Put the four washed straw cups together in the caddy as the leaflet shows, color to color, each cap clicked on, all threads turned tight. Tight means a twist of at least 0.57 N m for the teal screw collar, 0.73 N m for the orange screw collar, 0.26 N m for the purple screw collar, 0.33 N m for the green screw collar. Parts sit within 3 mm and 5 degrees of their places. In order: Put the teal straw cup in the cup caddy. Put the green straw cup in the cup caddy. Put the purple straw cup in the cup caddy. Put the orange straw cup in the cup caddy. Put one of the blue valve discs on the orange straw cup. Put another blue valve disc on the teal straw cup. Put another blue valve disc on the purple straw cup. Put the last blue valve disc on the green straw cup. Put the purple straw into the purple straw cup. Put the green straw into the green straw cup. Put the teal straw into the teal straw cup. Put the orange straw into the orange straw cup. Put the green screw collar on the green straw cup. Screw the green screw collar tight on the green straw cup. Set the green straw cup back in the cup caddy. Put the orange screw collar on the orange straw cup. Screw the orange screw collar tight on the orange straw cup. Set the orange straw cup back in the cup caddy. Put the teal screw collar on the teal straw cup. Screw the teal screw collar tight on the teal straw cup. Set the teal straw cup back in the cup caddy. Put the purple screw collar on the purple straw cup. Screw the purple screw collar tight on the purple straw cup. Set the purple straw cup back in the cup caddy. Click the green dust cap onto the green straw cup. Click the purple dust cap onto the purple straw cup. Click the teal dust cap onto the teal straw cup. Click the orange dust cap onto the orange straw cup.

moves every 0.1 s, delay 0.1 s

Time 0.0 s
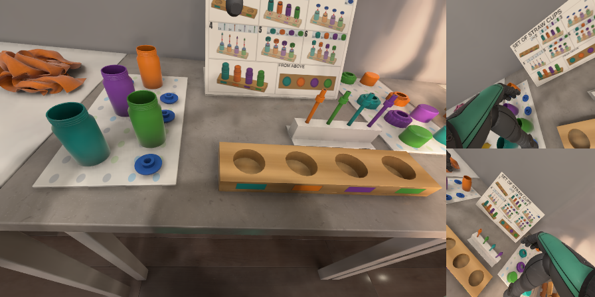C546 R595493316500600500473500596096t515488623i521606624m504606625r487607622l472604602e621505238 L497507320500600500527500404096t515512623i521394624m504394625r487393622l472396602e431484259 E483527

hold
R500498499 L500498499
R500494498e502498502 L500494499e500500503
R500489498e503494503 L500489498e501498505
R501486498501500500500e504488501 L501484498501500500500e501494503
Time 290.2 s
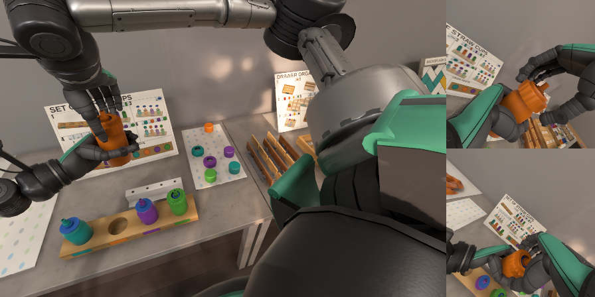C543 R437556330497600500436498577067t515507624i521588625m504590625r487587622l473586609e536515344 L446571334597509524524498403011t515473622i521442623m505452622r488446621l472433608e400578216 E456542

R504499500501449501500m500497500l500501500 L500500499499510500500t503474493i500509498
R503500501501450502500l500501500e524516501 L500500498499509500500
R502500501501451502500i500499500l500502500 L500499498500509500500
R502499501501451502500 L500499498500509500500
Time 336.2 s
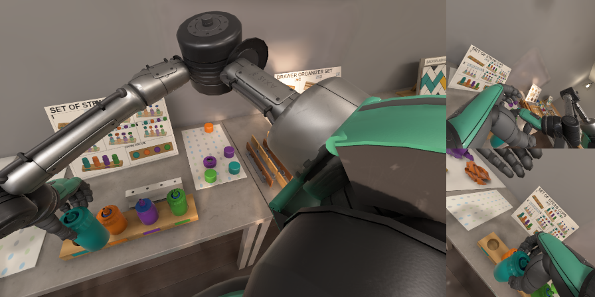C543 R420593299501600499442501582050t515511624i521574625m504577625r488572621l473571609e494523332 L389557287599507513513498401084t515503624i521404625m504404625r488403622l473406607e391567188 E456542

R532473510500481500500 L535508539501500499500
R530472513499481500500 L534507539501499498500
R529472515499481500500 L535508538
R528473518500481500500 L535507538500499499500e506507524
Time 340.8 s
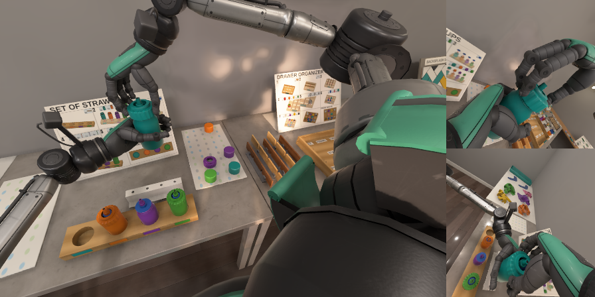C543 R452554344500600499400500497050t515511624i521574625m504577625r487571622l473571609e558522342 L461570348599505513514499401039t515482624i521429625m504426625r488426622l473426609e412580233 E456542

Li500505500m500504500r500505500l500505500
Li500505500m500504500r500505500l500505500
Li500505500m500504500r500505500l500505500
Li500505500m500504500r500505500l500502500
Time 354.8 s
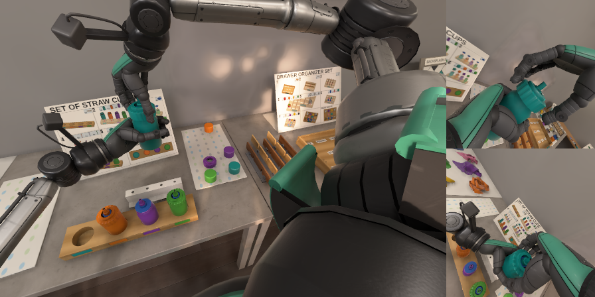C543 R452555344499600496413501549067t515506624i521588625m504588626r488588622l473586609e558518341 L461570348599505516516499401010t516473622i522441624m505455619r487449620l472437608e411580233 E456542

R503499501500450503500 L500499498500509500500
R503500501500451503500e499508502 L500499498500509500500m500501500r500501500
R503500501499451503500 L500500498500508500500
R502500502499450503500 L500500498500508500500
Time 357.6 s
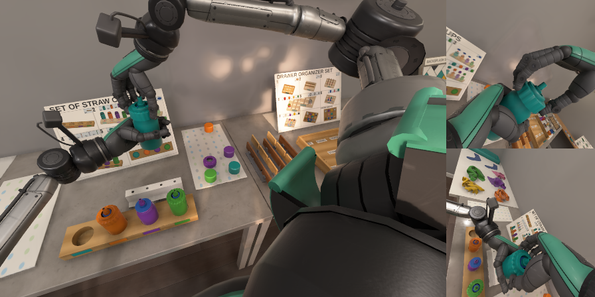C543 R452555344498600495417501555052t514514624i521579626m504582626r487576622l472576609e558517341 L461570348598505517517499401010t516474622i521441624m505455620r488448621l473436608e410580232 E456542

R496500501500553497500e463471500 L498500502500491500500m500501499r500503499
R497499502501552497500t501504500i500498500e457472498 L498499502500491500500
R498500502501546497500t501501500i500499500m500499500r500499500 L499499501500492501500
R499499501501537498500t500499500i500501500m500501500r500501500 L499499501500494501500i500510497r500501500l501503499
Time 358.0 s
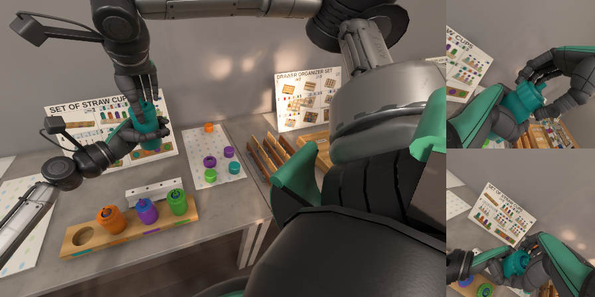C543 R451556345498600496469503595052t514514625i521580626m504582626r487576622l472576609e546508341 L461570349596505529529499404010t516474622i521442624m505456619r488449621l473436608e409580230 E456542

R500500500501522498500t500499500l500502500 L500500501500497500500
R500500500501506499500t500498500i500502500m500502500r500502500l500503500
R501500499500489500500t500497500i500503500m500502500r500503500l500504500 L501500500499502500500
R502499499500474501500t500494500i500506500m500505500r500506500l500506500 L502499499499504500500
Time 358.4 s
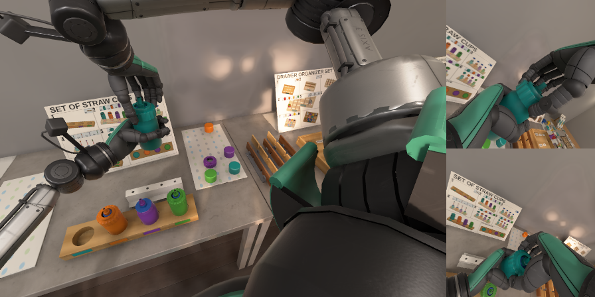C543 R451556345499600497493503600056t514512625i521581626m504584626r487578622l472578609e536505340 L461570349595505532532499405010t516474622i522442624m505456619r487448621l472437608e407579228 E456542

R502499498500461502500i500506500m500505500r500510500l500510500e537514503 L502500499500507500500
R503500498500452502500t501496500i500504500m500503500l500509500 L502500498500509500500
R504499498500448503500t501499500m500500499 L501499498500509500500
R504500499500448503500 L500499498500509500500
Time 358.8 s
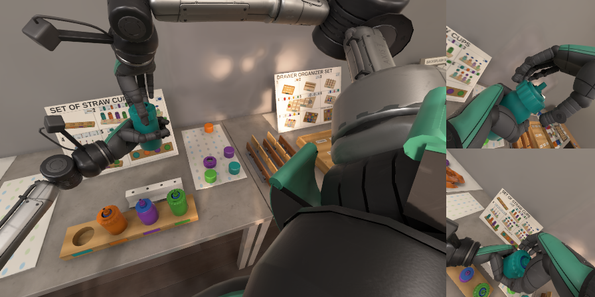C543 R451556344499600496436502577067t514506625i521587626m504589626r487588622l472590609e550511341 L461571348597505522522499402010t516474622i522442624m505456619r487448621l472437608e410581231 E456542

R503499500500449503500e523520498 L500499498500509500500
R502499501500450503500 L500499498500509499500
R502500501500451503500 L500500498500508499500
R503500501500451503500 L500499498500508500500
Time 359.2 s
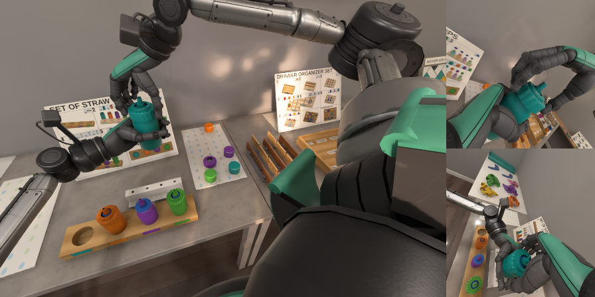C543 R453556344499600496400499502066t515506625i521587626m504588625r487588622l472589609e560521341 L461570347600504507507499400010t516474622i522442624m505456619r487448621l472437608e413580235 E456542

R503500501500450503500e480504507 L500500498500509500500
R502499502499449503500 L500500499500509500500t500476494i499509498m500499501r500502499
R501499503500448503500 L500499499500509500500
R501501502500448502500t500501500m500499501e455500507 L500499498500509500500
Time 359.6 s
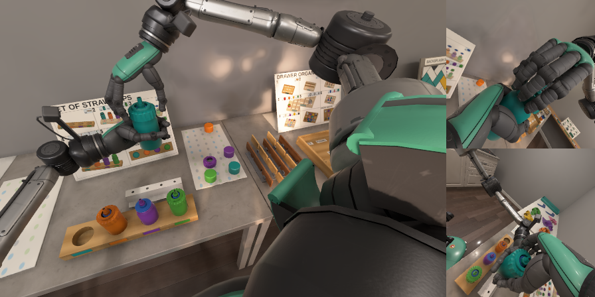C543 R454555345498600495420496440066t515506625i521587626m504588625r487588622l472589609e553523344 L462570346600504495495499400011t515474622i521441624m505455620r487449621l472437608e414578239 E456542

R500501502500453502500t500505500i500496500m500495501r500496499l500497500 L500500498500508500500
R500500501500461501500m500495500l500497500 L500500498500507500500t501475493i499511496m500501499
R500500500500475500500t500504500i500496500m500495500r500495500l500498499 L500499498500504500500
R501500500500490500500t500504500i500496500m500495500r500495500
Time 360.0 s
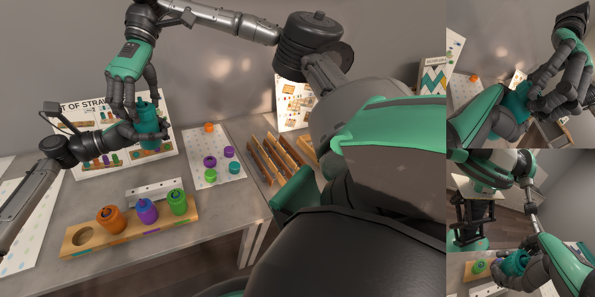C543 R454555346499600494472494404058t515510625i521584626m504583625r487585621l473583611e536523346 L462570345599503484484499401010t515474622i521442624m505455620r487449621l472437608e417574244 E456542

R501499500501498500500t500504500i500496500m500499500r500495500
Rt500504500i500498500m500499500r500495500l500497499 Li500508498
Rt501513498i500494499m500496499l500495500
R500500500t501521497i499490499m500493499
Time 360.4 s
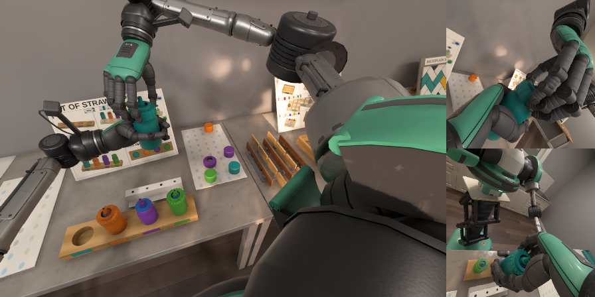C543 R454555346499600494477494403053t515514625i521581626m504583626r487579621l473583609e532524346 L462570345599504484484499401010t515474622i521442624m505455619r487449621l472437608e417574245 E456542

Rt501518497
R500500499500510499500i500489499m500490499r500497500l500496500e510498500 L500500500500498500500
R500500498500524499500t501512498i500491499m501492499r500496500 L500500501500496500500
R501499497500537498500t501509499i500493499m501493499 L501499501500494501500
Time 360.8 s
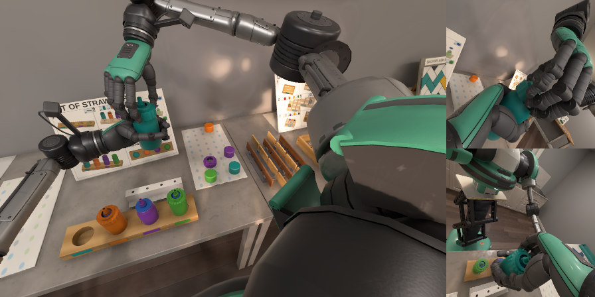C543 R454556346499600495460495408050t515515624i521580625m504582626r487576622l473577609e538523346 L462570345599503487487499401010t515474622i521442624m505455619r487449621l472437608e417575243 E456542

R501499497500547498500t501507499i499495499m500495499r500499500e544498496 L501499501500492501500
R500499498500551498500t501506500i499497500 L500499501500491500500
R499500498500552498500t501505500i499498500 L500499501500491500500
R497500498500552498500i500498500m500496500e533494490 L499500501500490500500
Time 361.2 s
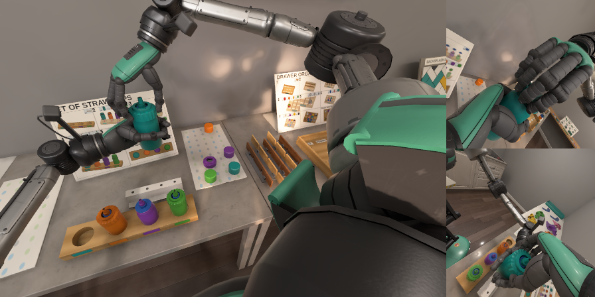C543 R453556345499600495414497450052t514514624i521580625m504581625r487575622l473576609e551523344 L462570346600504497497499400010t515474622i521441624m505455619r487449621l472437608e415577240 E456542

R497500498500551498500t501505500 L498500501500490501500e491504487
R497499498500550498500 L498499501500491501500
R497499499500549498500 L499499502500491500500
R497500500500550498500 L499500502500491500500i500510498r501503499
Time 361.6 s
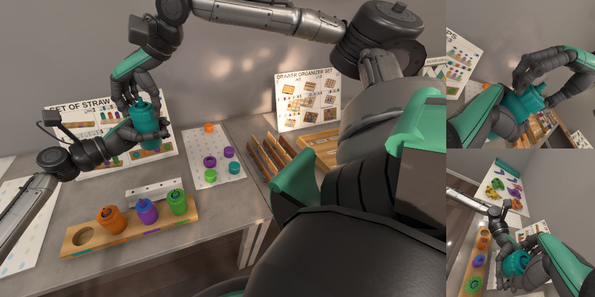C543 R452556344498600495403499523052t514514625i521580625m504582626r487576622l472576609e561520341 L462570347599505511511499401010t515474622i521441624m505455619r487449621l472437608e412579235 E456542

R497500500500552497500 L499500502500491501500
R496500501501552497500e466474501 L498500502500491501500
R496500501501552497500e458472499 L498499501500491500500
R497500501501548497500t501502500i500499500m500498500e456475497 L499499501500492500500
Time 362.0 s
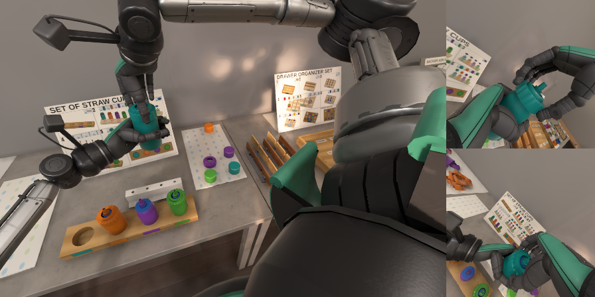C543 R451556345498600496446502584052t514514625i521580625m504582626r487576622l472576609e552512341 L461571349597505524524499403011t515474622i522440625m505455619r488449621l473437608e410581231 E456542

R498500501500541497500t500501500i500501500m500501500 L499499501500493500500
R499500501500529498500t500499500r500501500l500501500 L501499501500495500500
Rt500498500i500502500m500502500r500502500l500502500 L501500501
R502500500500496499500t500498500i500503500m500502500r500503500l500503500 L501500500500501501500
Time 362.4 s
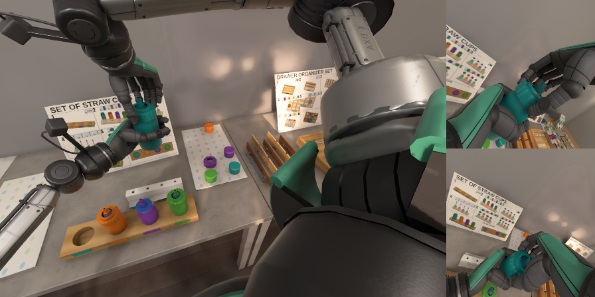C543 R450556345498600497495503600054t514512625i521581625m504583626r487577622l472577609e537504340 L461570349594505533533499406011t515474622i522440625m505455619r488449621l473437608e408580228 E456542

R502499499500480500500t500497500i500503500m500503500r500503500l500504500 L501500500500504500500
R502499498500465501500t501494500i500505500m500505500r500510500l500510500e533512503 L501500499499506500500
R503500498500455502500m500503500l501508500 L501500498499508500500
R503500498500450503500m500502499l501505500 L501499498500509500500
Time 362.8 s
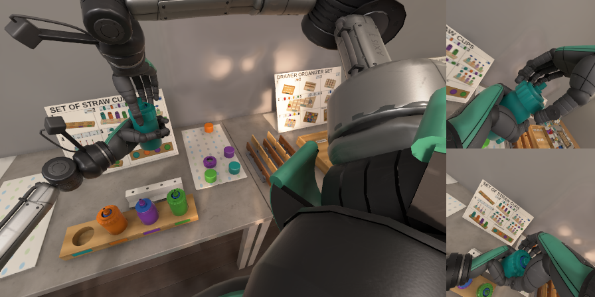C543 R451556345499600496451503587065t514507625i521586625m504588626r487586622l472587609e548509341 L461570349597505525525499403011t515474622i522440625m505455619r488449621l473437608e409580230 E456542

R503499498500448503500m500500499e538524499 L501499499500509500500
R504499499500448503500 L501499499500509500500
R503499500500449503500l500501500 L500499498500509500500
R502500501500450503500 L500500498500508500500
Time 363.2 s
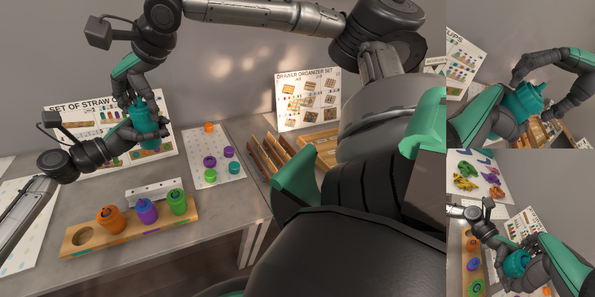C543 R452556344499600496404500528066t515506625i521587625m504587625r487588622l473588609e560519341 L461570347599505511511499401011t515474622i522440625m505455619r488449621l473437608e412580234 E456542

R502500502500451503500l499502500 L499500498500508500500
R503500502500451503500e485505506 L500500498500509499500t502476494i499511496m499500500r500503498
R503500502499449503500 L500500498500509499500
R502499502499448503500 L500499498500509500500
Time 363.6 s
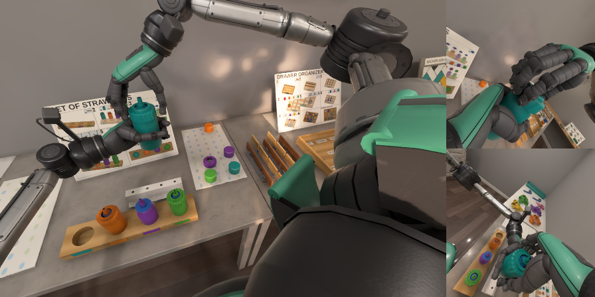C543 R454556345499600496407497464066t515506625i521587625m504587625r487588622l472590609e558522342 L462570346600504500500499400010t516474622i522441624m505455619r488450620l473437608e414579237 E456542

R501501502500448502500e457501508 L500499498500509500500
R500500502500451502500t500503500i500495500m500496500r500496500l500496500 L500499498500508500500
R500500501500458502500t500508499m500495500r500495500 L500499498500507500500
R500500500500469501500t500508500i500495500m500495500r500495500l500496500 L500500498500506500500
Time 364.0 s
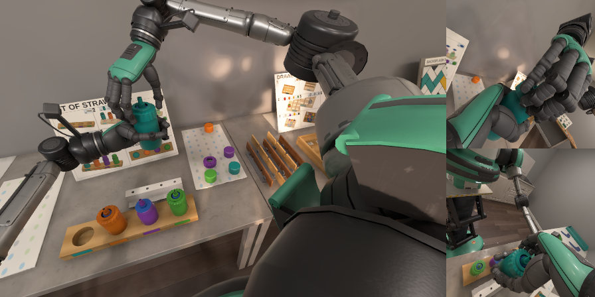C543 R454556346498600494463494407060t515509625i521583625m504584625r487585622l472586609e537523346 L462570345599503486486498401010t516474623i522442623m504455619r488450619l473437608e417575243 E456542

R500500500500484500500t500504500i500496500m500495500r500495500l500495500
Ri500498500m500499500l500496500
Rt501511499i499494500m500497500r500495500l500494500 Lt500476493i499508498l502503500
Rt501522496i499489499m501495499
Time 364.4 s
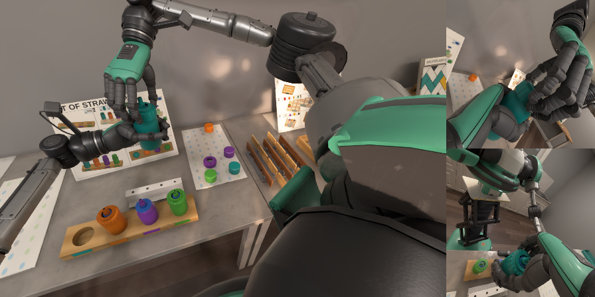C543 R454556346499600494476494403054t515513625i521581625m504582625r487580622l472582609e532524346 L462570345599503483483498401010t516474623i522442623m504455619r488450619l473437608e417574245 E456542

Rt501525495i499487498m501493499l500498500
Rt501519497i500489499 Lt500476494i499510497
R500500499501505500500t500516498m500493499r500497500l500497500e505496500 L500499500500499500500
R500500499501518499500t500511498i500492499m500494499 L500499500500497500500
